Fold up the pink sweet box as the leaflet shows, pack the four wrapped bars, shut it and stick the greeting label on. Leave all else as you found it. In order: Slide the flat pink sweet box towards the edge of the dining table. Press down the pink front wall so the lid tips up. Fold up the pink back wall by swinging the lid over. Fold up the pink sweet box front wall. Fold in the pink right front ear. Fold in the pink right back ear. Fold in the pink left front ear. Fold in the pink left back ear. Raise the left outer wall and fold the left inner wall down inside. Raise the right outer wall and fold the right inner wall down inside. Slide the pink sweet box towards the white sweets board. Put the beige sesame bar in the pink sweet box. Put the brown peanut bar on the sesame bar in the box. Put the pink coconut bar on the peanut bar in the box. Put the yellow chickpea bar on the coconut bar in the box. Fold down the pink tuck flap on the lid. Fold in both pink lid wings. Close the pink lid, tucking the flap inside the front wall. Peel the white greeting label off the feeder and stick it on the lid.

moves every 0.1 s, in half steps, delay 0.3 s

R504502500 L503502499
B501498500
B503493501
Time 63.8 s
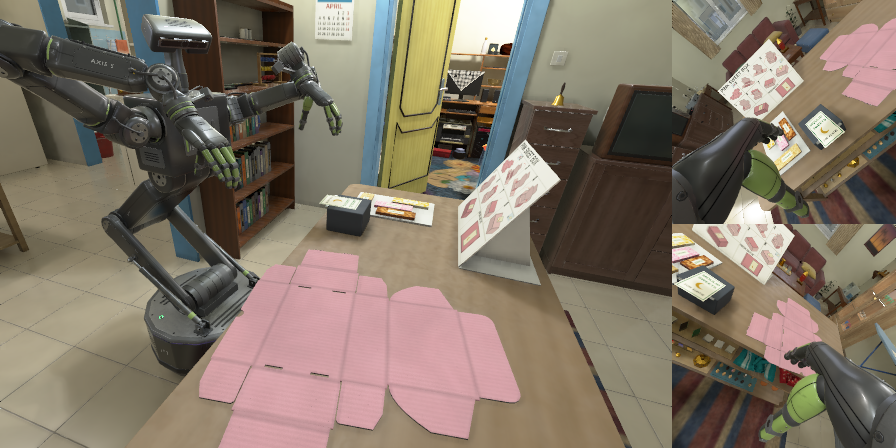C527 R432565437500600500591500458096t515488623i521606624m504606625r487607622l472604602e339502429 L488550513500600501409499542096t515512623i521394624m504394625r487393622l472396602e476525595

B505485502
B508477504
R501504494 B511469505
B514463505
B516457506
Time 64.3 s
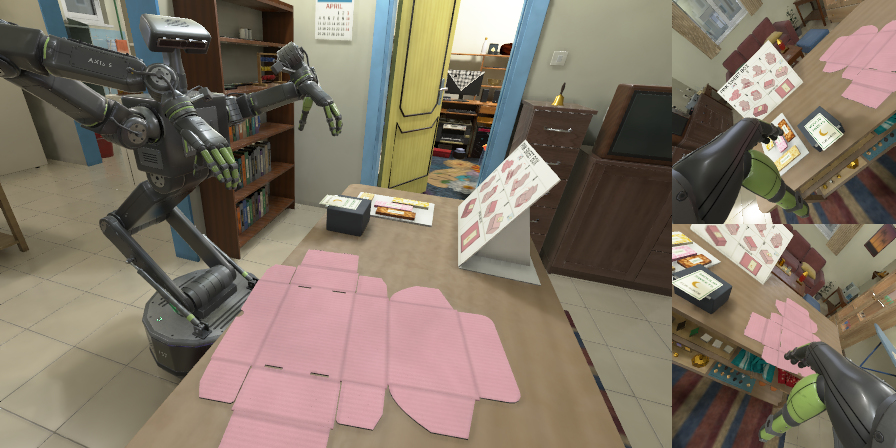C527 R432565433500600500591500458096t515488623i521606624m504606625r487607622l472604602e339502425 L488550510500600500409500542096t515512623i521394624m504394625r487393622l472396602e476525592

B517451507
B519447508
B521443509
B522439509
B523436510
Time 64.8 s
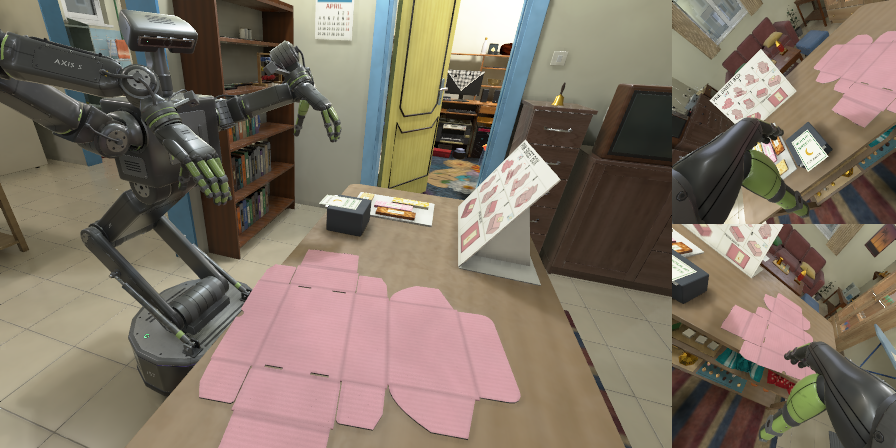C527 R433565414500600500592500460096t515488623i521606624m504606625r487607622l472604602e340502403 L487550491500600501408500540096t515512623i521394624m504394625r487393622l472396602e473525573

B524434510
L503502499 B524434510
B524434509
B524435509
B523437510
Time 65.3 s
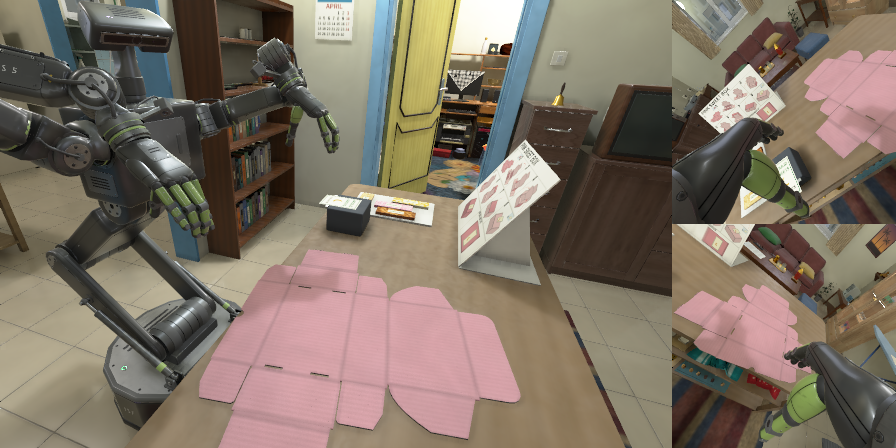C527 R434565377500600500593500464096t515488623i521606624m504606625r487607622l472604602e342502367 L485550457500600501407500536096t515512623i521394624m504394625r487393622l472396602e469525541

B522440510
B521443509
B519448507
B517452507
B515458506
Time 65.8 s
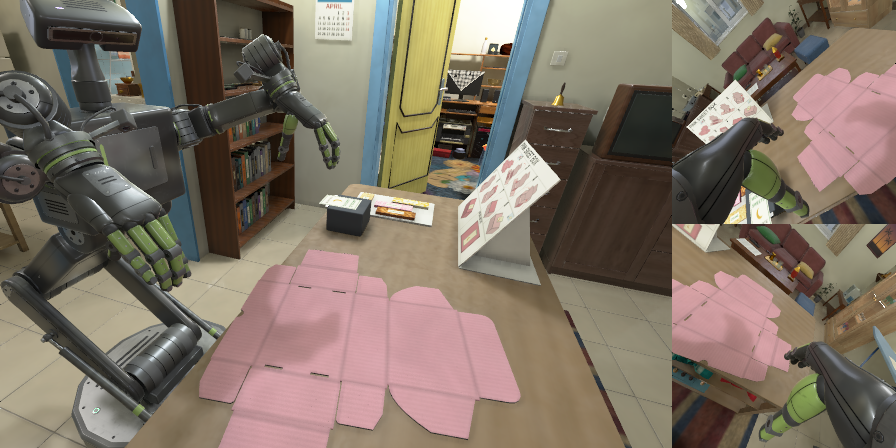C527 R437565346500600500594500467096t515488623i521606624m504606625r487607622l472604602e345502329 L485550428500600501406499533096t515512623i521394624m504394625r487393622l472396602e466525508

B513465505
B510472504
B508479503
B505486502
B502493501
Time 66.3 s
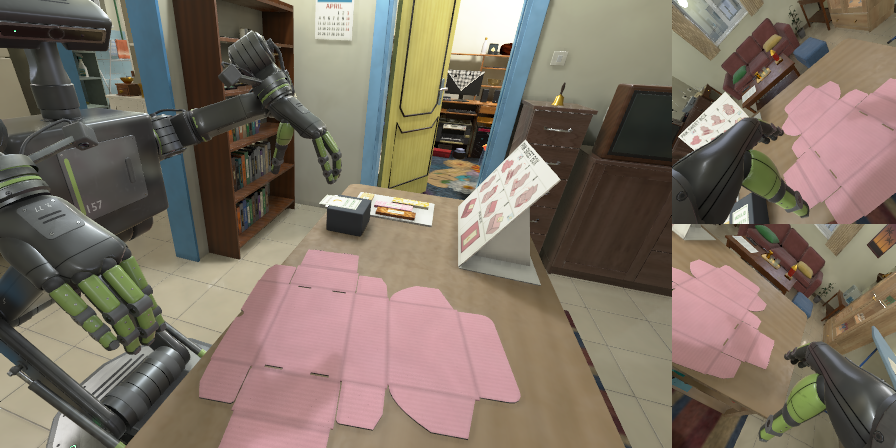C527 R440565320500600501595500469096t515488623i521606624m504606625r487607622l472604602e348502303 L486550403500600501405500531096t515512623i521394624m504394625r487393622l472396602e465525485

hold
hold
hold
hold
hold
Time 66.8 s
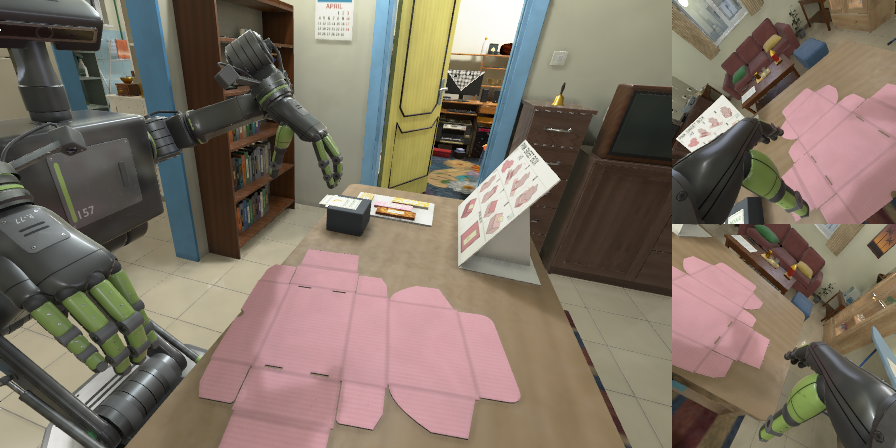C527 R440565316500600500595500470096t515488623i521606624m504606625r487607622l472604602e349502296 L486550399500600501405499530096t515512623i521394624m504394625r487393622l472396602e464525479

R504496502e482498500 L503496499e497488505
R504482502e482484500 L504482502e497474505
R504464502e482470500 L504466502e497460505
R504452500e482462500 L502454501e496450504
R503452499e482460500 L503452499e496448503
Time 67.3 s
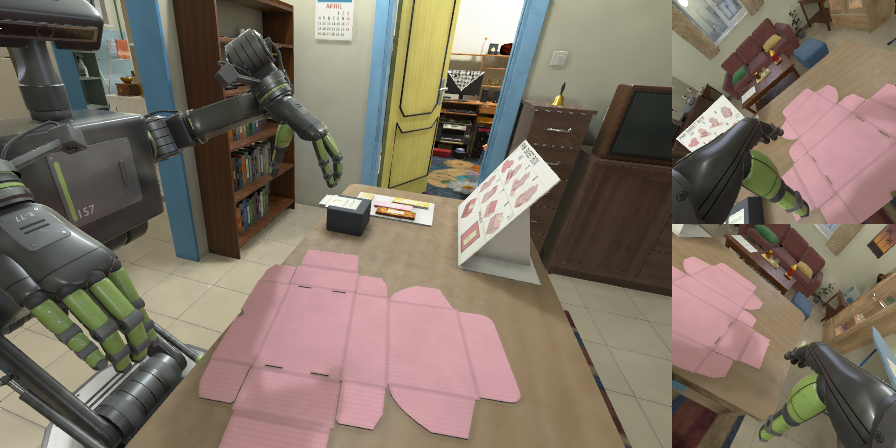C527 R440564316500600500595500470096t515488623i521606624m504606625r487607622l472604602e349502296 L486549399500600501405499530096t515512623i521394624m504394625r487393622l472396602e464525478

R503456499e482460500 L503454499e497450505
R503460499e482462500 L504460500e497452505
R504460500e483464498 L504462500e497454505
R504460502e483464498 L502462501e497454505
R504462502e483462498 L502464501e496454507
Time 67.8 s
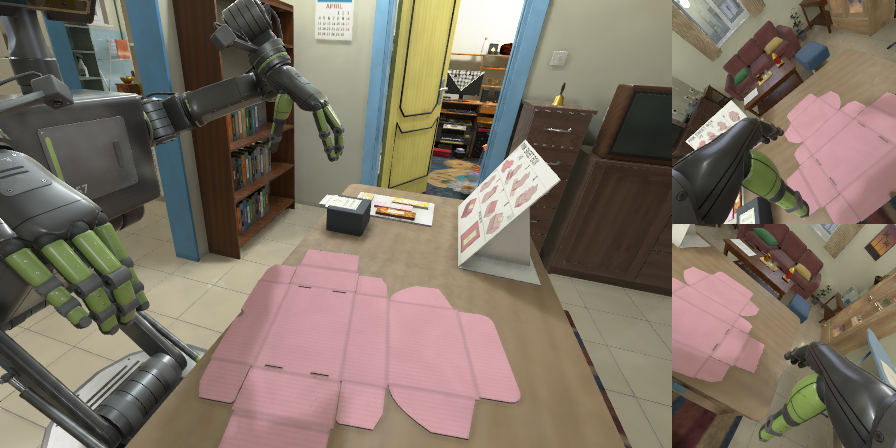C527 R440553316500600500595500470096t515488623i521606624m504606625r487607622l472604602e349491296 L486537399500600501405500530096t515512623i521394624m504394625r487393622l472396602e464514478

R503472499e485464499 L504472500e498456508
R504486500e486478497 L504484500e498470508
Re484496496 L503498499
hold
hold
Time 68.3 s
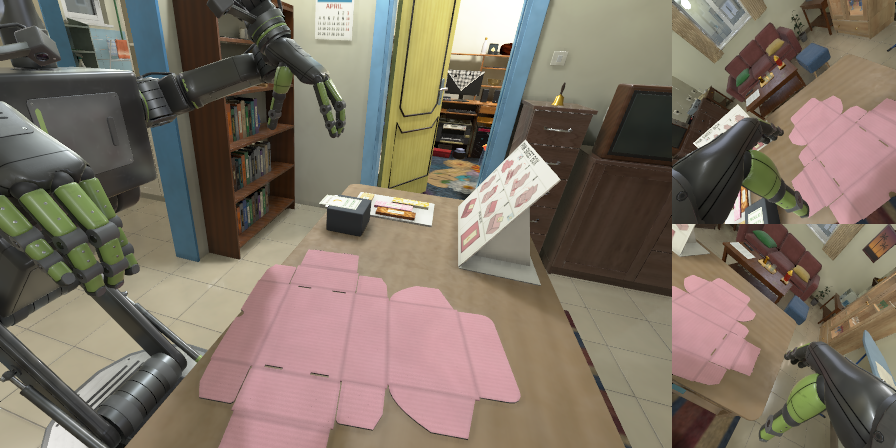C527 R440542316500600500595500470096t515488623i521606624m504606625r487607622l472604602e349480296 L486527399500600501405500530096t515512623i521394624m504394625r487393622l472396602e464503478

hold
hold
R504500497
R504498493
R502498483499502497500
R500496473500506496500
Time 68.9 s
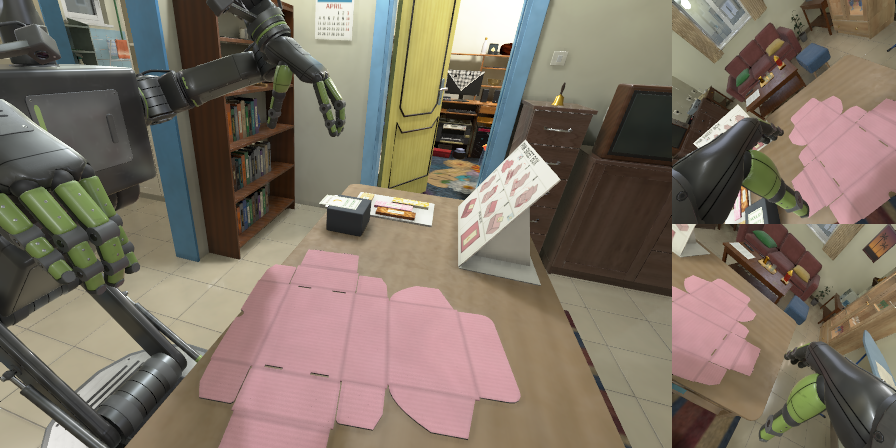C527 R440542316500600500595500470096t515488623i521606624m504606625r487607622l472604602e349479296 L486526399500600501405500530096t515512623i521394624m504394625r487393622l472396602e464502478

R501494462501506494500e462534483
R501494453499508493500e460546477
R499498445499510493500e459556475
R495500439502510492500e455566473
R495504435502510492500e458574472
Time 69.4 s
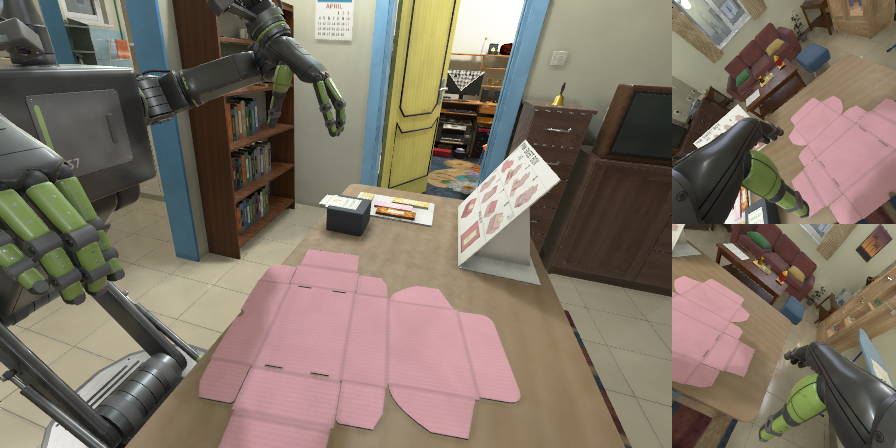C527 R440540310503600500594497467096t515488623i521606624m504606625r487607622l472604602e346483293 L486526399500600501405500530096t515512623i521394624m504394625r487393622l472396602e464502478

R497512431501512494500e463582472
R499522432503512495500e471592474
R501530436504510496500e477600475
R506540440506508496500e484602478
R513550448505508498500e496600482
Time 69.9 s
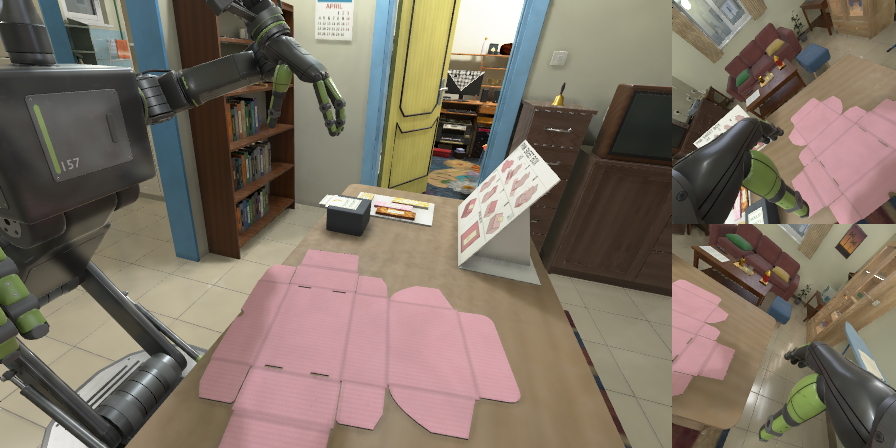C527 R438541293511599501590491458096t515488623i521606624m504606625r487607622l472604602e339498286 L486526399500600501405500530096t515512623i521394624m504394625r487393622l472396602e464502479

R512596459509506509500e521660481
R530564472508504502500e538660488
R553546493508498497500e557622498
R551550501504496504500e546572506
R554572518506492510500e548572511
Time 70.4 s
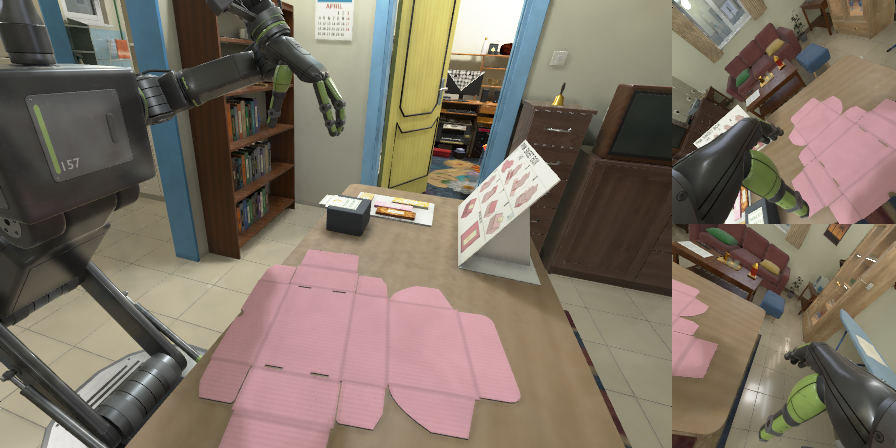C527 R437551279513599505587491451096t515488623i521606624m504606625r487607622l472604602e338526281 L486526399500600501405500530096t515512623i521394624m504394625r487393622l472396602e464502478

R561568531505490507500e559568516
R567562545504486509500e570564522
R571550559502484510500e574556526
R573540568500482509500e579548531
R574530576496480507500e579538535
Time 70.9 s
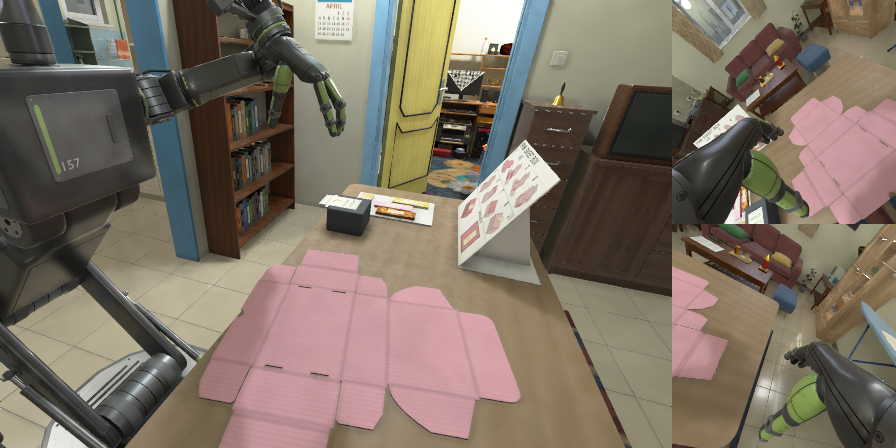C527 R450571281507599513589499455096t515488623i521606624m504606625r487607622l472604602e357554283 L486526399500600501405500530096t515512623i521394624m504394625r487393622l472396602e464502479

R570520578495480506500e576528536
R566512578495480506500e573520537
R560506577495480506500e568514539
R552500574493480505500e562508538
R546496568491482504500e553504533
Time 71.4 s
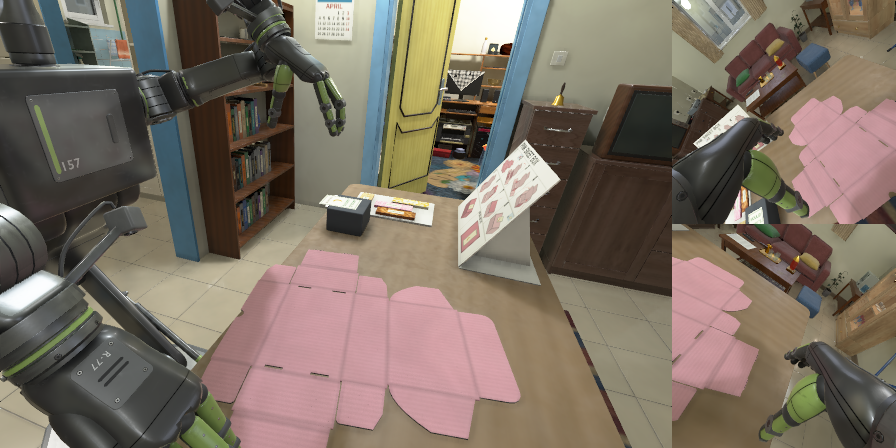C527 R468580300497599513596506471096t515488623i521606624m504606625r487607622l472604602e381567293 L486526399500600501405500530096t515512623i521394624m504394625r487393622l472396602e464502479

R538494562492486503500e545500530
R530494551494488504500e536498527
R524494541495490502500e526498520
R519496530496492500500e518500514
R512498517497494501500
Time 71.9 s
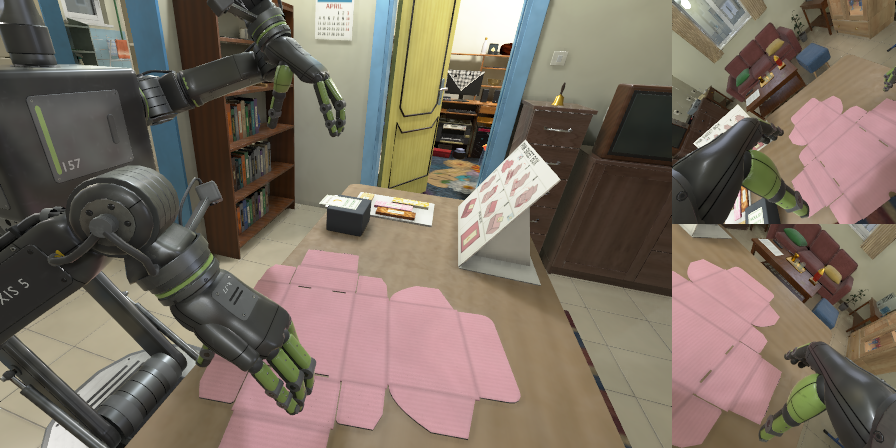C527 R480580318491599505599510487096t515488623i521606624m504606625r487607622l472604602e399568304 L486526399500600501405499530096t515512623i521394624m504394625r487393622l472396602e464502479

R506500505
hold
hold
hold
hold
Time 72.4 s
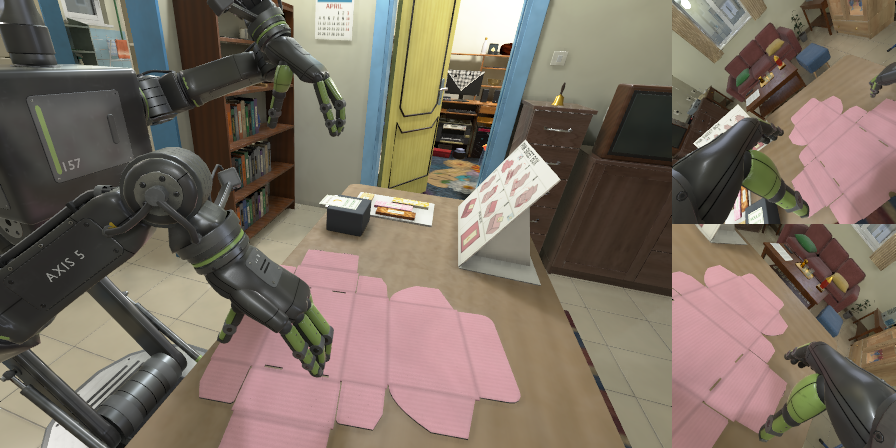C527 R483578325489599501599511493096t515488623i521606624m504606625r487607622l472604602e405567308 L486526399500600501405500530096t515512623i521394624m504394625r487393622l472396602e464502479

R504504500
R507504499
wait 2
R503504499
Rt500502501i500498501m500498500r500498500l500498501 Lt500498501i500502501m500502500r500502500l500502501
R508512497t500512501i500488501m500488500r500488500l500491505 L514534507t500489501i500512501m500512500r500512500l500509505
R516522495t500511501m500488500r500488500 L531580518501498503500m500512500r500512500l500508504
R521530495t500513500i500488500m500488500r500489500l501493503 L543610526501496507500t500487500i500512500m500512500r500512500l501507503
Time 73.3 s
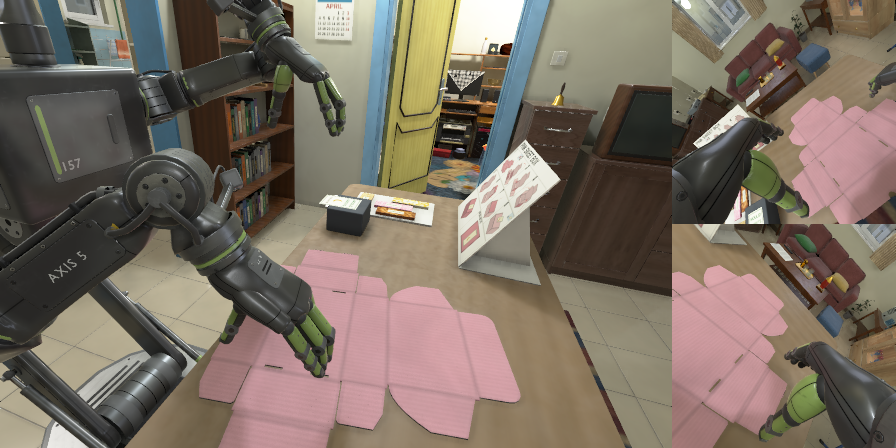C527 R484579325489599501599511493096t515488623i521606624m504606625r487607622l472604602e405567308 L486526399500600501405500530096t515512623i521394624m504394625r487393622l472396602e464502479

R523532494t500511500i500489500m500488500r500488500l501489503 L545616527501496507500t500488500i500511500m500512500r500512500l501511503
R522532493t500513500i500488500m500488500r500488500l500488502 L540614527502496505500t500487500i500512500m500512500r500512500l500513502e499550538
R522530493t500507500i500489500m500488500r500488500l499490500 L538614526502496505500t500493500i500511500m500512500r500512500e497546532
R521530495t500505500i500496500m500495500r500495500 L541612525500496504500t500495500i500504500m500505500r500505500l499505499e495546531
R522530493t500503500i500497500m500496500r500496500 L543614526500496504500t500496500i500503500m500504500r500504500
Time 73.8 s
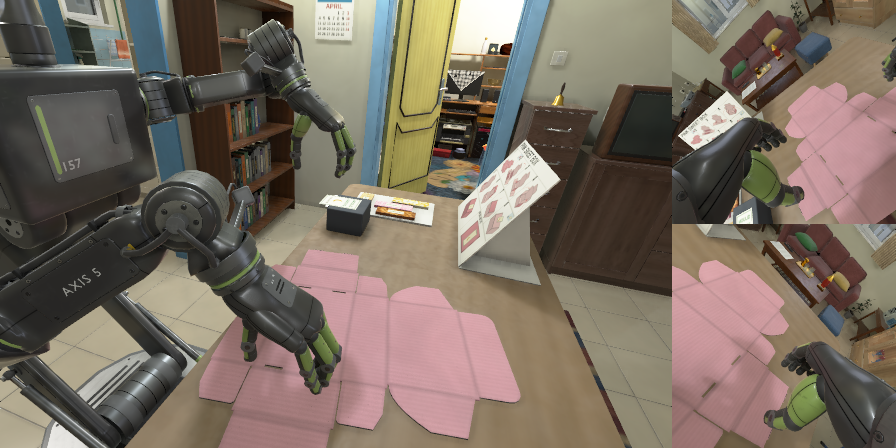C527 R488584324489599501599511493066t515506624i521587626m504588625r488588622l473587610e405568309 L494549405496600502404495528066t515494624i521413626m504412625r488412622l473413610e466513484

R522532493t500504500i500498500 L542614528502496505500
R522530493t500501500m500499500 L540614527t500499500i500502500m500501500
R522532493t500509499i500494499m500497499 L540602527501498503500t500491499i500506499m500503499
R524536492t500502500i500498500m500499500 L542584528t500498500i500502500m500501500
R524538492i500501500 L544572529i500499500e492520516
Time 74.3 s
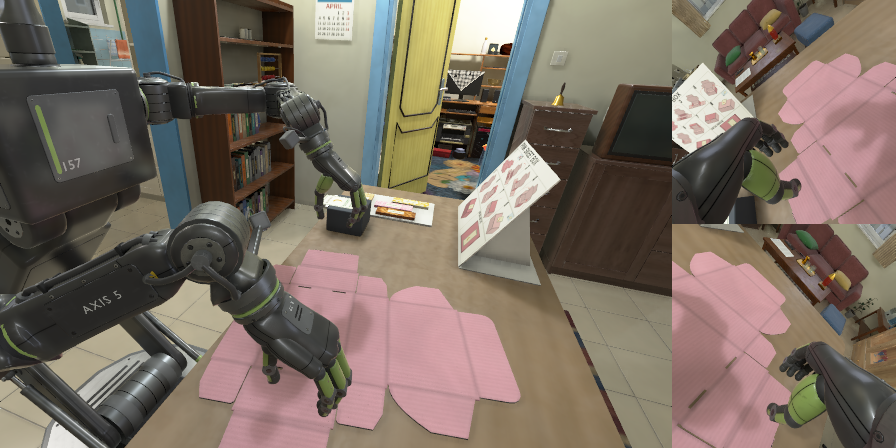C527 R493592323489599501599511493049t515514624i521578626m504579625r488579622l472580609e406569311 L504579412491600503404490525049t515486624i521422626m504422625r488421622l472420609e465527490

R522536491 L542570528
R516526495t500498500 L530552520
R510514498 L514524507t500501500
hold
hold
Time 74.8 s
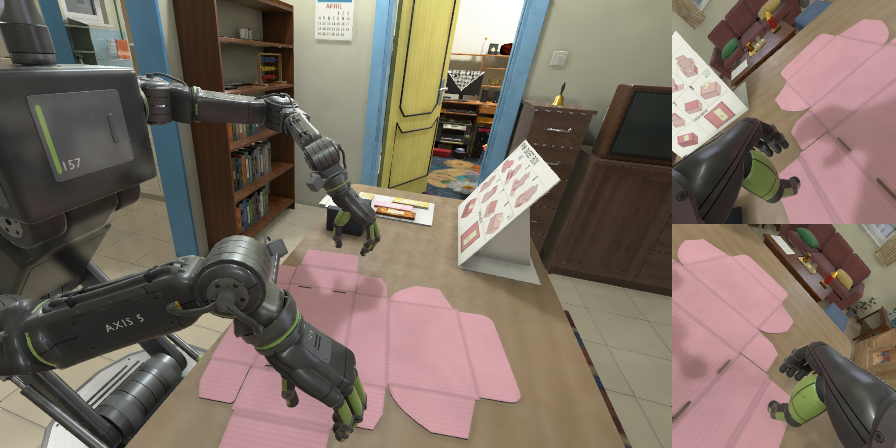C527 R498600321489599501599511493046t515517624i521577625m504578625r488579622l472580609e408570314 L514600420489599503404489524045t515483624i521423625m504423625r488422622l472420609e464536492

hold
hold
hold
L506504496
hold
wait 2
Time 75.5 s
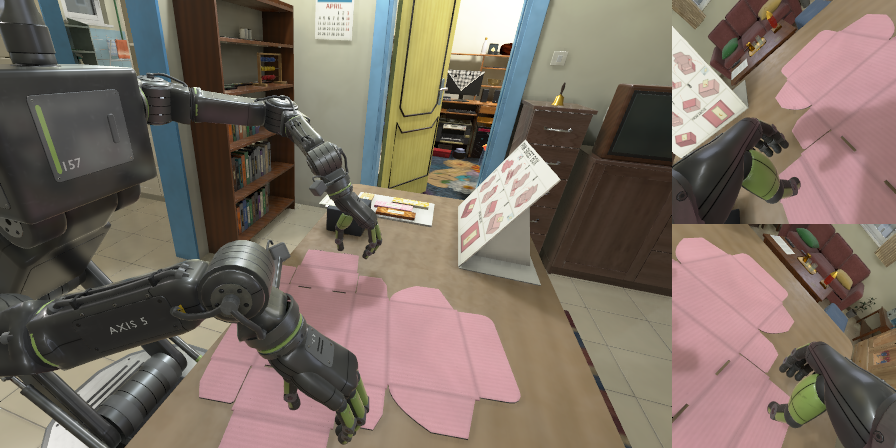C527 R498601321490599501599510493047t515516624i521577625m504578625r488579622l472580609e409570315 L514601420490599502403490524046t515484624i521423625m504423625r488422622l472420609e464538492

R502520496 L500520500
R502538496 L498538499
R501548498500502500500 L498548499
R503544499 L498544499
R501530498 L500528500
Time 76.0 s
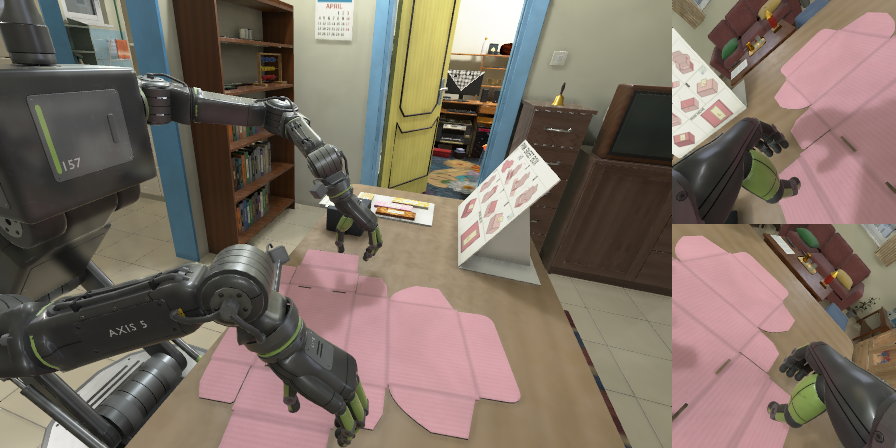C527 R498604321490599501599511493047t515516624i521577625m504578625r488579622l472580609e408571315 L514604420490599502403489524046t515484624i521423625m504423625r488422622l472420609e464538492

hold
hold
hold
L503504499
R504506497 L503506499
R504510497 L503508499
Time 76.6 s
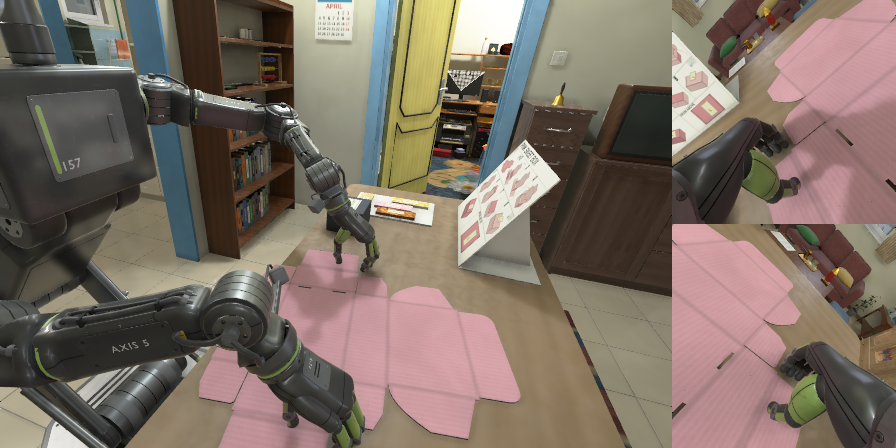C527 R498610321490599501599510492047t515516624i521577625m504578625r488579622l472580609e407574316 L514610420490599502404490524046t515484624i521423625m504423625r488422622l472420609e464542491

R504512500 L503510499
R504510500 L503510499
R503510499 L503510499
R503510499 L503510499
R503512499 L501510498
L501512498
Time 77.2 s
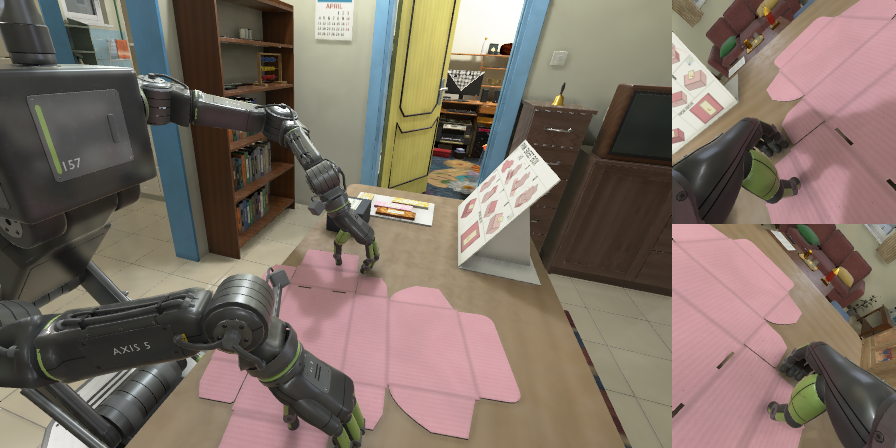C527 R498612321490599501599510492047t515516624i521577625m504578625r488579622l472580609e407574316 L514612420490599502403489524046t515484624i521423625m504423625r488422622l472420609e463543491

Ri500501500 Lm500499500
Rm500501500
hold
Li500498500
R500512500i500502501
R493510501m500502500 L493508501
R486508502501498503500 L486506502i501498501m500498501
R483508503i501501500m500500501 L483506503
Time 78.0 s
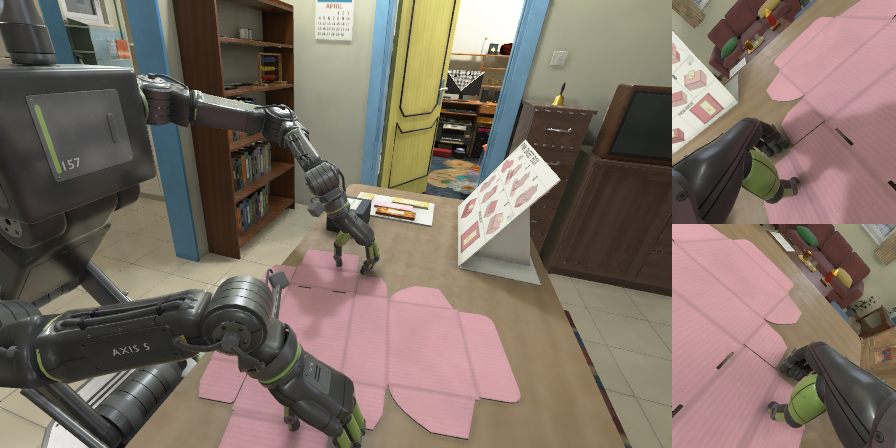C527 R498612321491600501599509492046t515516624i521577625m504577625r488579622l472580609e407574316 L514612420491600502403491524046t515484624i521423625m504423625r488422622l472420609e463544491

R479508503500500504500i501498500m500499500 L480506503
R458508508500504504500 L474506507503506504500i500502500
R437508513501508503500i500497500 L466506510503510504500i500503500m500501500
R425508516501510503500i500496500 L461508511502510501500
R424506517501510503500 L461508510502510501500i500503500
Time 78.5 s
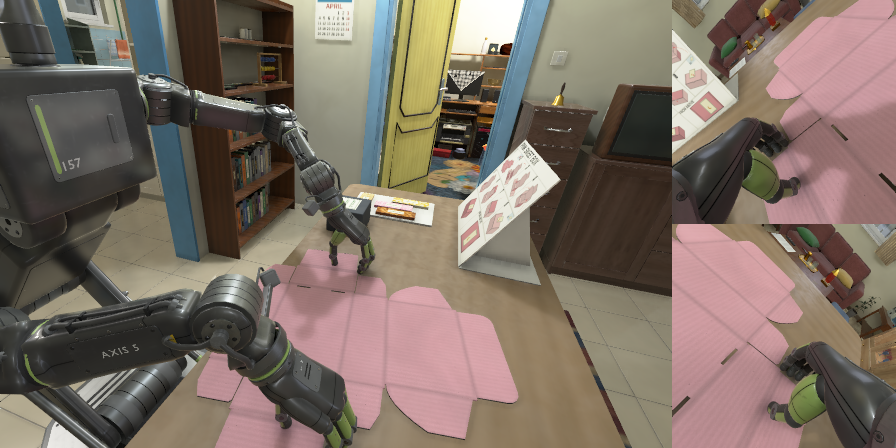C527 R495612321490600501599510493049t515516624i521581626m504578626r488579622l472580609e403576315 L511612421491600502403490524048t515484624i522420626m504421626r488422622l472420609e463543493

R424506517500510504500i500496499 L461506510501510503500i500503500
R426506518500510504500 L461508510501512503500
R426506518501512503500 L461508511501512503500
R431504517501510503500 L462508512501510503500
R453504512499506502500 L473508509i499502499m500501499
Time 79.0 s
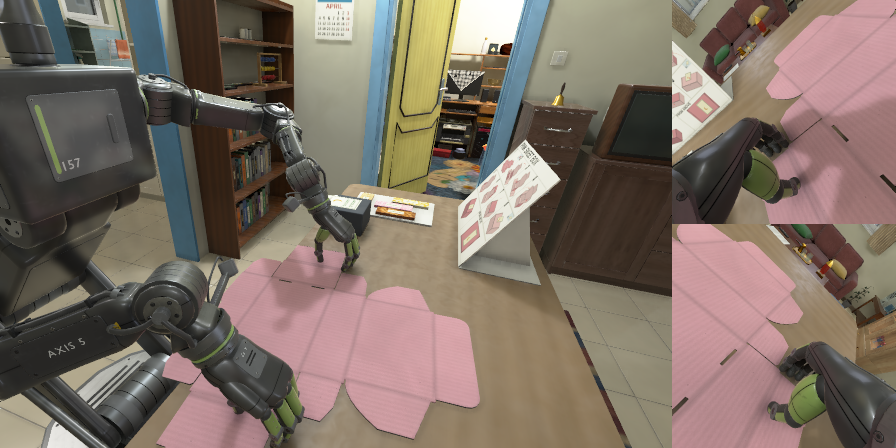C527 R476612326490599502598510485047t515516624i521578626m504578625r488579622l472580609e388583310 L501612423491599504406490532047t515484624i521422626m504422626r488422622l472420609e460543499

R477506506 L484506505
R490506502 L489506504
R493506501i500500501 L491506504
R495506502 L494506504
L497506501502502501500
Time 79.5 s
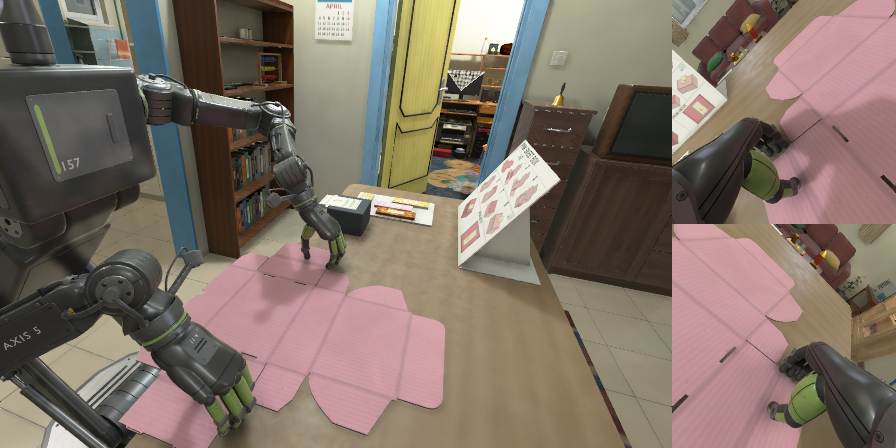C527 R461612330490599502597510478046t515516624i521576625m504578625r488579622l472580609e377586308 L493612425491599504408490539046t515484624i521423625m504423625r488422622l472420609e457543504

Ri499499500
hold
R501506498 L501504498i501501501
R501492498 L500492500
R504478497503502504500 L495478502498504499500
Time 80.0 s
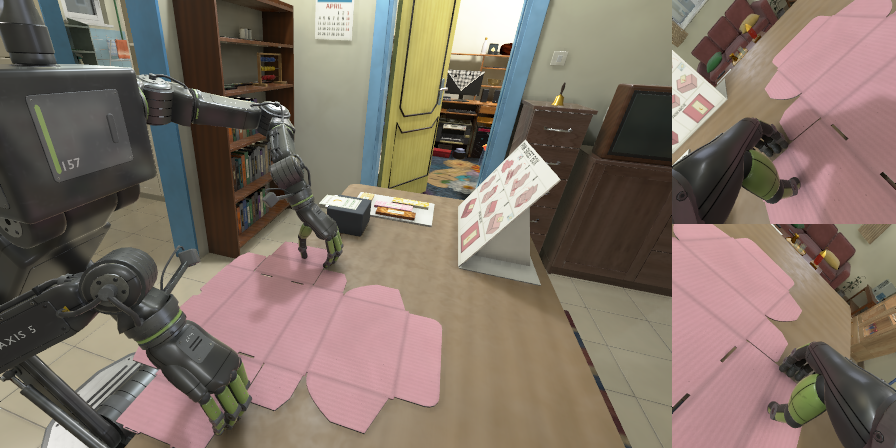C527 R460612330490599502597510478047t515516624i521578626m504578625r488579622l472580609e376587308 L491612426491599504409490539046t515484624i520423625m504423625r488422622l472420609e456543505

R515468488518508509500 L465472511489526486500
R525466477534514517500i501500500 L430478523480548474500i500499500
R531466471542518523500 L415482526476560468500
R531470471540516523500 L419482522475558469500
R521484481525510513500 L450488510485538481500
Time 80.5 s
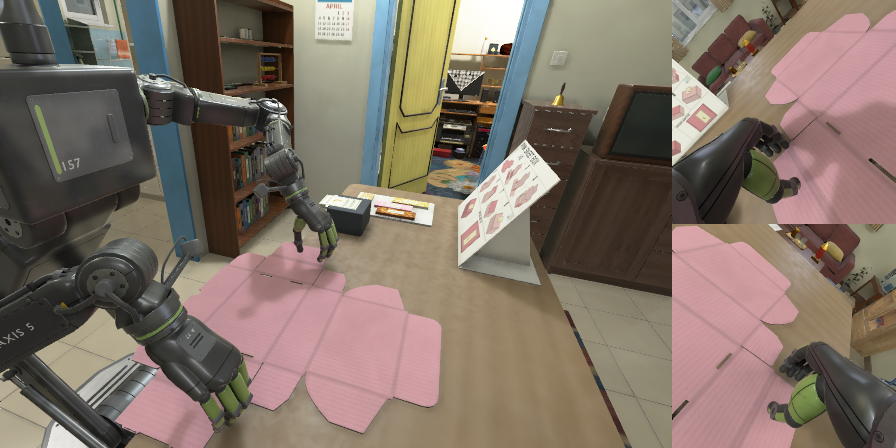C527 R461607328485598511595517475047t515516624i520577626m504578625r488579622l472580609e379585308 L486607427498600500414498551046t515484624i521423626m504423625r488422622l472420609e453542510

R509496491509504505500
hold
hold
Li500499500
Lt515495501i500490500m500495502r500499500
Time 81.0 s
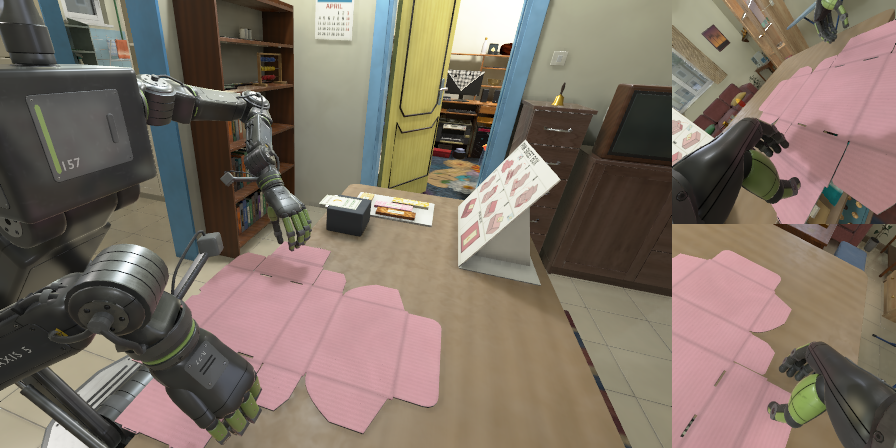C527 R466601325475590535589535472047t515516624i521577626m504578625r488579622l472580609e389581308 L473604430513598485437520575046t515484624i521423626m504423625r488422622l472420609e437539526

R503504499 Lt541472493i502468494m500477503r499489501l499496499
Lt552450477i504449482m500456498r498466498l496488497
Lt536435461i504453477m500442484r496449487l491472489
Lt497435455i503471482m500454480r496455482l490465480
Lt485459470i501490492r497468478l493475484
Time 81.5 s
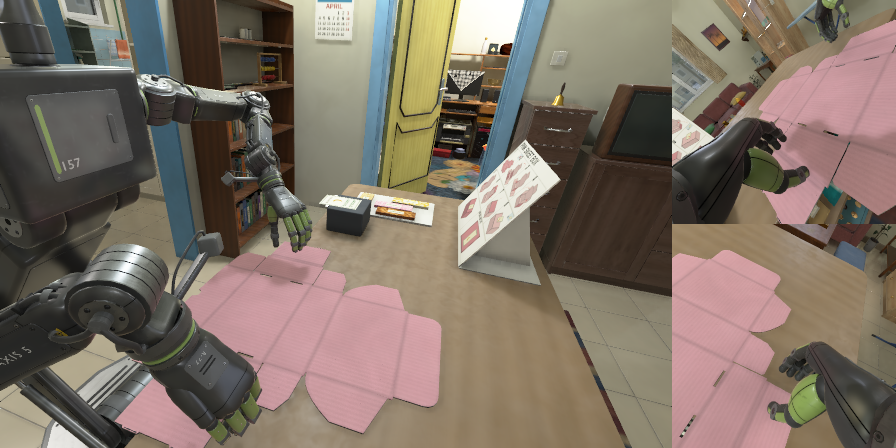C527 R466601325475590535589535472047t515516624i521577626m504578625r488579622l472580609e389581308 L473604430513598485437520575050t545469623i522401623m504407628r487414623l472418609e437539526

Lt489484488i501493493m500490491r499490492
Lt497499500i501499499m500503502r500498498l499496495
Lt497508510i503506506m501549519r501523515l500504503
Lt489515516i502521517m501596499r505576513l506544516
Lt480519515i502526518m501594457r507599474l515578495
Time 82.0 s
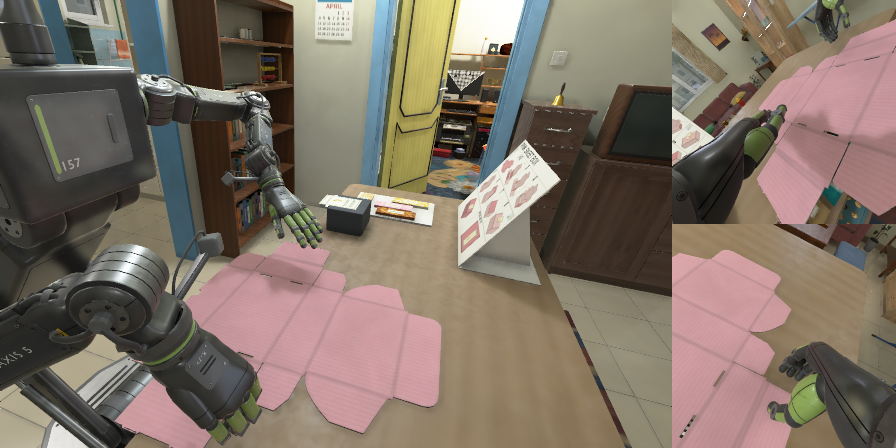C527 R466601325475590535589535472047t515516624i521577626m504578625r488579622l472580609e389581308 L473604430513598485436520575027t559398575i526360600m504352607r483359602l461381590e437539526

Lt480516511m501555442r506572440l516571462
Lt486507502i500512506l517534454
Lt494503500m500501488l505505471
Lt497502500m500500494l500500491
R505502498505504503500 L496504498498502499500t500502501m500499495l500500497
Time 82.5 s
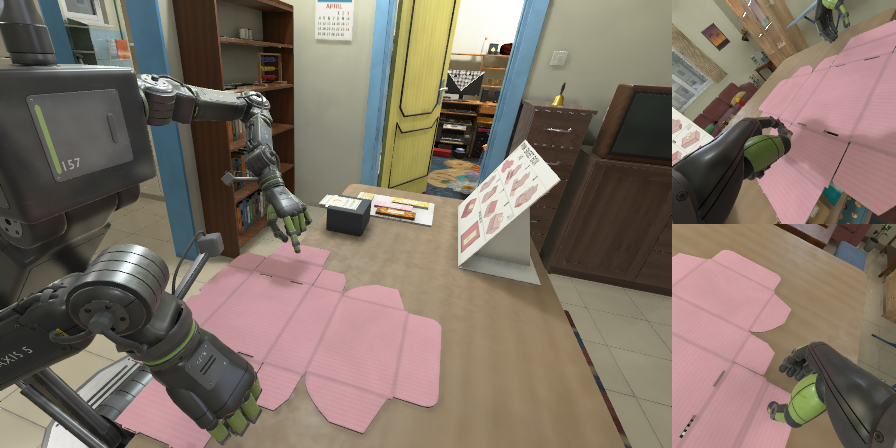C527 R466601325475590535589535472047t515516624i521577626m504578625r488579622l472580609e389581308 L473604430513598485436520575000t537419595i529387620m505460574r490464571l478462573e437539526

R529500492529526513500 L472514493496516498500t500502500r500499499l500499498
R552496486555548524500 L446522486493528496500l500500498
R563496482571558529500 L435528483493534496500l500499499
R561500482572558530500 L433528482491536495500
R558506478571558532500 L432528479491536495500
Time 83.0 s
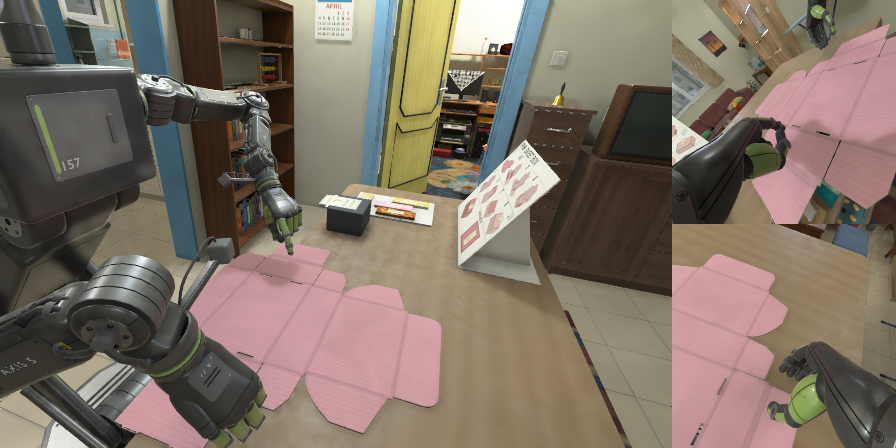C527 R468600325475586545585541468047t515516624i521577626m504578625r488579622l472580609e391580309 L470605430513598483440522577000t533421595i529390622m505460564r491463559l478463556e436539527

R556508477571560532500 L433528477491536495500
R555512476571560532500 L435528474492536498500
R549514478566556529500 L440528476492532498500
R532512485540536518500 L463532484495520497500
L489536495
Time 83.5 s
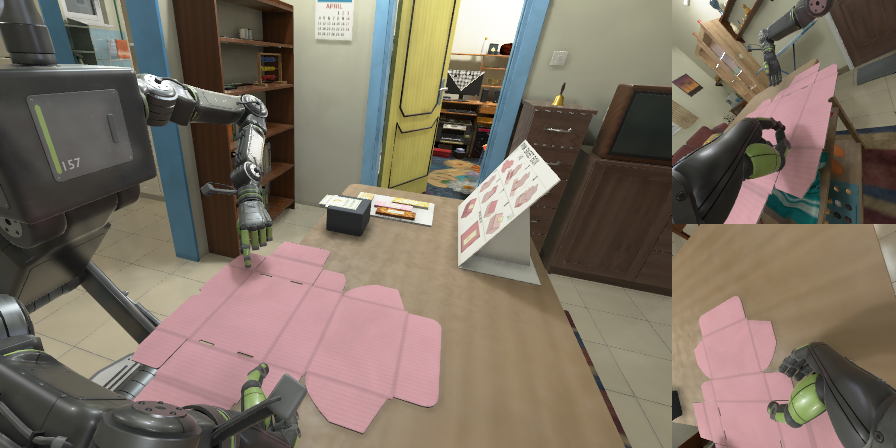C527 R484597322497533595549583473047t515516624i521577626m504578625r488579622l472580609e406573315 L452611424510595471469531590000t533422594i529390622m505460564r491462559l478462555e434542527

L503536499
R504506496499500502500 L504534500
L507534499
L505532498
L504522497i500501500
